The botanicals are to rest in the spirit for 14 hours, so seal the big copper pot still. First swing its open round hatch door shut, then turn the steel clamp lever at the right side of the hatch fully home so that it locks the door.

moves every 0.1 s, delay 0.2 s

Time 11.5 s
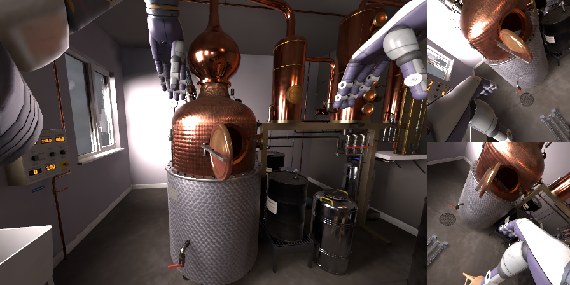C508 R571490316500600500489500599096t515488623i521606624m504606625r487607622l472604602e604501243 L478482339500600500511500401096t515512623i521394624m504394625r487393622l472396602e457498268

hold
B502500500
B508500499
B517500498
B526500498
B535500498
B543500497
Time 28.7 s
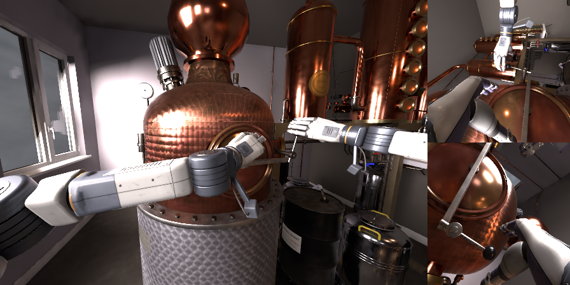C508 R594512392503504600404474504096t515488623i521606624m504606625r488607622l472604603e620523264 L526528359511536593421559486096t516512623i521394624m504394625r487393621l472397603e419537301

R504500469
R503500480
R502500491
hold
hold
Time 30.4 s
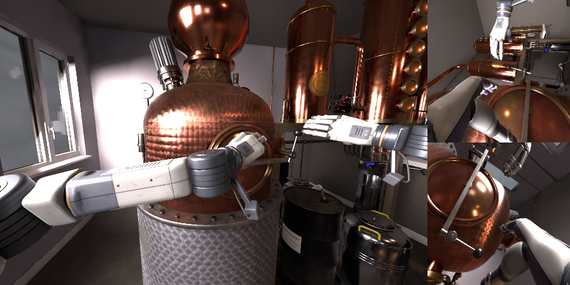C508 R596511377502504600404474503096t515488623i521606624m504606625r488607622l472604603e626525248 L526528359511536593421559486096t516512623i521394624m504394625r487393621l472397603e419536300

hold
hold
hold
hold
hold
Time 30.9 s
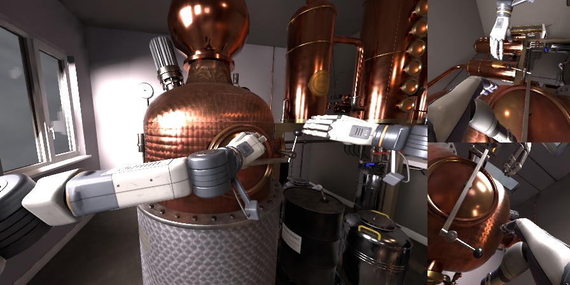C508 R596511377502504600404474503096t515488623i521606624m504606625r488607622l472604603e626525249 L526528359511536593421559486096t516512623i521394624m504394625r487393621l472397603e419536300

done
